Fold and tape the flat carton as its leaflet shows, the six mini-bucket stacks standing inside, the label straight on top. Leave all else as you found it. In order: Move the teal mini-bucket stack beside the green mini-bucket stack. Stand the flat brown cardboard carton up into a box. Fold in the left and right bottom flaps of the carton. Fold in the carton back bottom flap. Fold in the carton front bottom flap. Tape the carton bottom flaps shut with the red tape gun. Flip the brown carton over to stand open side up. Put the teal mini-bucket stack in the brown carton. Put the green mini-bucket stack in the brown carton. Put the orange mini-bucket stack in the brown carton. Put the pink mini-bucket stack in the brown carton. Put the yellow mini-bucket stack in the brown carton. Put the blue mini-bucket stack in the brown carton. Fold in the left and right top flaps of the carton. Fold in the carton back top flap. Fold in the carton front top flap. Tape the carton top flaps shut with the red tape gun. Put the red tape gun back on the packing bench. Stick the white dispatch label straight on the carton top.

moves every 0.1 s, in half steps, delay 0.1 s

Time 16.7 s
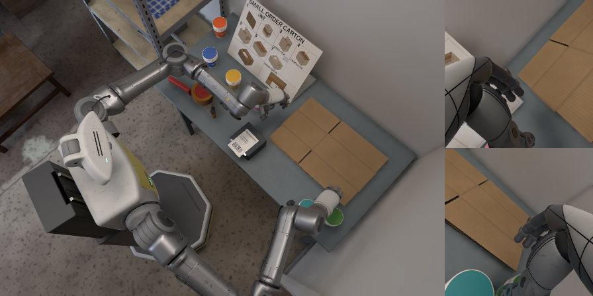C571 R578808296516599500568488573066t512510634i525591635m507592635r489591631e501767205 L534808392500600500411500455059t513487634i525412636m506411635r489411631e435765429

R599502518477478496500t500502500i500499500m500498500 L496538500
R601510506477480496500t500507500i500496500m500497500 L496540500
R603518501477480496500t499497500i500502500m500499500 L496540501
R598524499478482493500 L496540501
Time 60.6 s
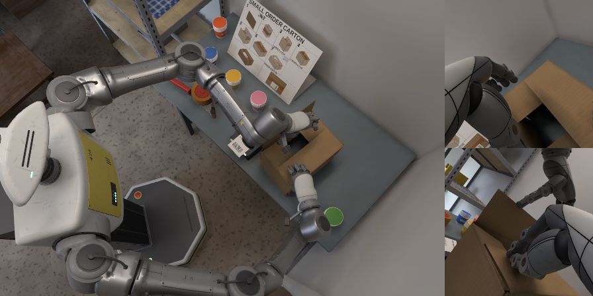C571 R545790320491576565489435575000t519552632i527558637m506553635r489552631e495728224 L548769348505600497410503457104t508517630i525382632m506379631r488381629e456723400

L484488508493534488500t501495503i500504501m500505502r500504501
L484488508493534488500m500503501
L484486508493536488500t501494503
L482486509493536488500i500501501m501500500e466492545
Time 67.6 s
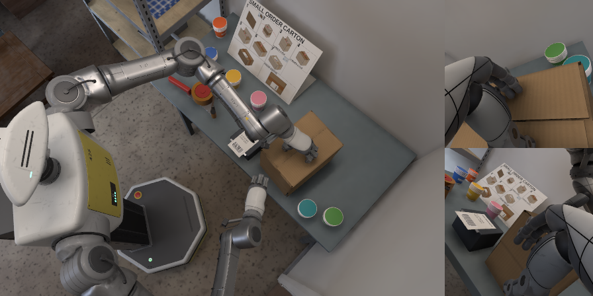C571 R510803307512591541526457587057t513514634i525588635m506587635r489588631e469744186 L549789336502600498409503542072t512492634i525404635m507404635r489404631e456720401

R500500496 L496518500 B500504500
R500500496 L495518498 B500504499
R500498496 L495518498 B500505499
R501498491 L496518495t499503500 B500506499
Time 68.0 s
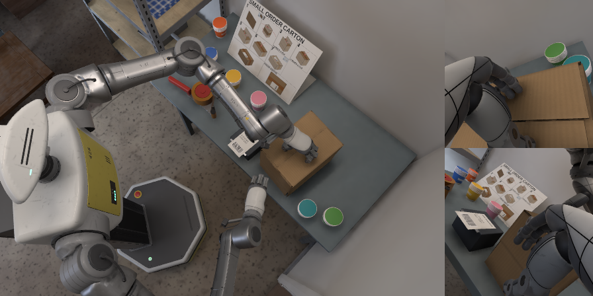C571 R510803307512591541526458587057t513514634i525588635m506587635r489588631e469744187 L549789336503600498409503542072t512492634i525404635m506404635r489404631e456720401

R503500490 L495518493498498501500 B500507499
R502500489 L496518491t499504500 B500508499
R501500487500498500500 L496518489 B501509499
R503498486 L496516489 B501509499
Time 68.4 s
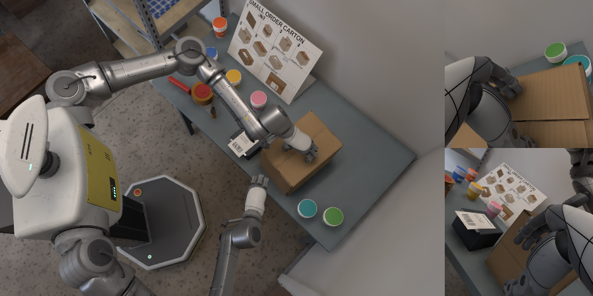C571 R510803307512590541526457587057t513514634i525588635m506587635r489588631e467742188 L549789336502600497409503541072t512493634i525404635m507404635r489404631e457721402

R505498485 L498516488 B500510498
R504500483 L499516485t499504500 B500511498
R502500482 L498516484 B500512498
R503500480 L497516482m500499500 B500513499
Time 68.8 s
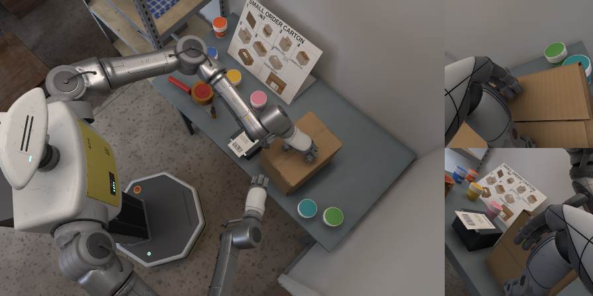C571 R510803307512590541526457587057t513514634i525588635m506587635r489588631e465740189 L549789336502600498409503542072t511493634i525404635m506405635r489404631e457721403

R505500479 L497516482500498500500t499504500 B501514499
R505498479500498500500 L499516481 B501514498
R507498478 L500516478 B500514498
R506498476 L500516478497498499500 B500515498
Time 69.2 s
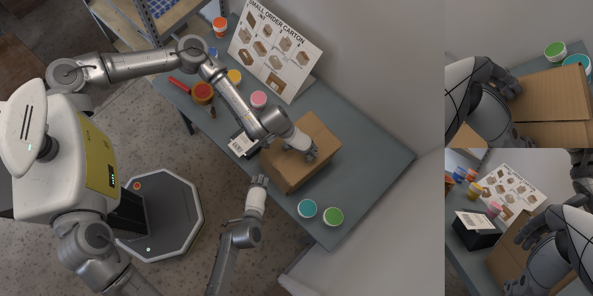C571 R511803307512590541525457587057t513514634i525588635m506587635r489588631e463737192 L549789336502600498409502542073t511494634i525404635m506406635r489404631e458722404

R503500475 L498516477 B501516498
R505500474 L498516477m500497501 B501516497
R507500474 L500516477t499504499 B500516497
R507498474500498500500 L501516474m501497501 B500517498
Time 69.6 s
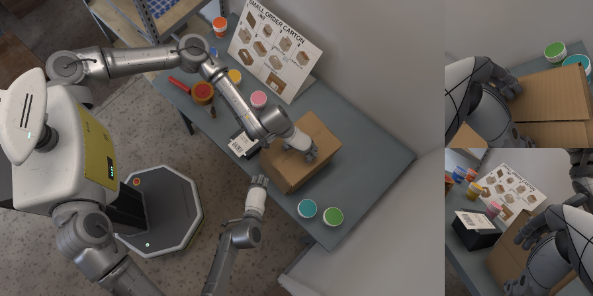C571 R511803307512590541526457587057t513514634i525588635m506587635r489588631e460734195 L549789336502600498409503542073t511494634i525404635m506406635r489404631e459723405

R504498473 L501516474499498498500 B501517498
R505498474 L501516474e504510471 B501517498
R506500472 L501516474m501497501e506508470 B500517498
R506500472500498500500 L501516474498498501500t500503500e503510469 B500518498
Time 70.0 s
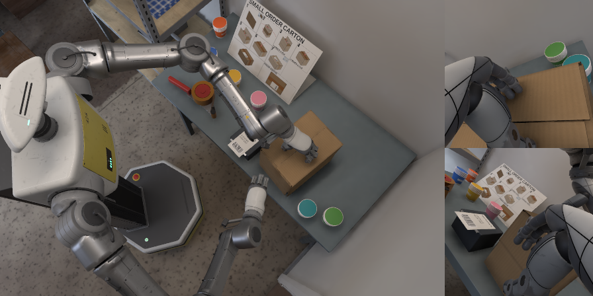C571 R510803307512590541526457587057t513514634i525588635m506587635r489588631e457731199 L549789336502600498409503542073t511494633i525404635m506405635r489404631e460723406

R506500472 L499516475m501496501 B501518497
R507500474 L499516475t500503500 B501517497
R507500474 L501516474 B501517498
R506498472 L501516474499498498500t500503500 B500517498
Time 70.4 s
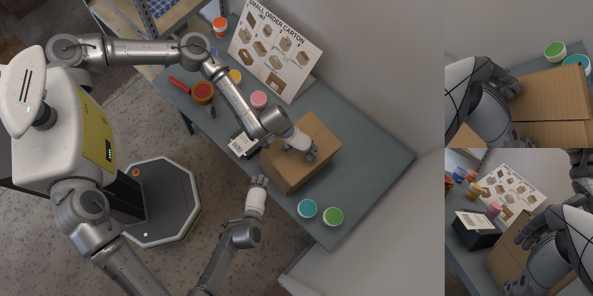C571 R510803307512590541526457587057t513514634i525588635m506587635r489588631e453727204 L549789336502600498409502542073t511493633i525404635m507404635r489404631e460723407

R506498472498498501500 L501516476 B500517497
R505498474 L500516477m500497501 B501517498
R506500476 L499516475t500502501 B501517498
R508502476 L501516476 B500516498
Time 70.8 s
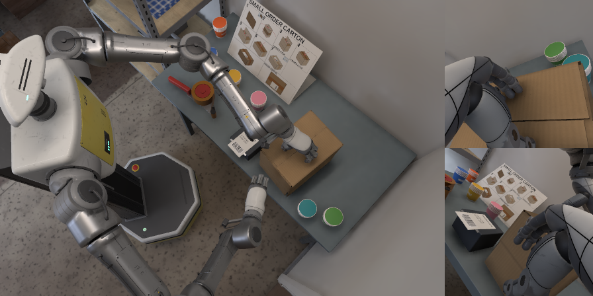C571 R510803307512590541525457587057t513514634i525588635m506587635r489588631e451724209 L549789336502600498409503542073t512493633i525404635m507404635r489404631e460723407

R505500474 L502516478498498501500 B500515498
R505498474500498500500 L500516478 B501515498
R506498476 L500516478499498498500t499504500 B501515498
R507498480 L501516480 B500514498
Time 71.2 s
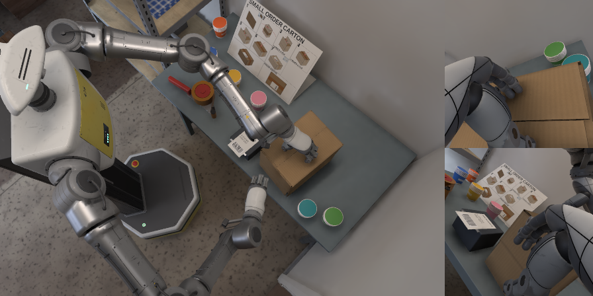C571 R511803307512590541525457587057t513514634i525588635m506587635r489588631e448721213 L549789336501600498409502542072t512492634i525404635m507404636r489404631e460723406

R504500481 L500516483 B500513498
R503500480 L498516484 B500513498
R503500480 L498516484497498499500 B501512498
R504498483 L499516485t499505499m500498500 B501511499
